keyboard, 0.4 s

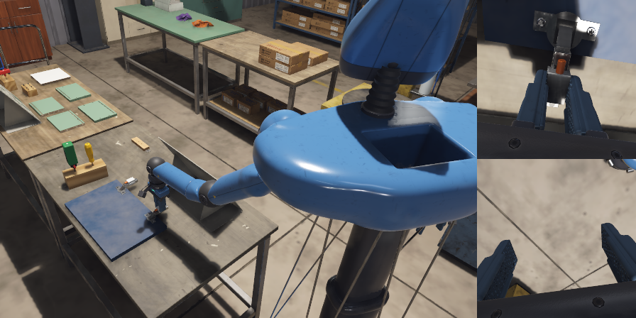R 881 1128 1092, 0 100 0, -97 0 -26, 94. L -295 1111 1160, -1 100 0, -69 -1 73, 23. Base. Camera 1166, 3 59 81, 100 -4 0

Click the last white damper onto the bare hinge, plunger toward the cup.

L> r5 x22
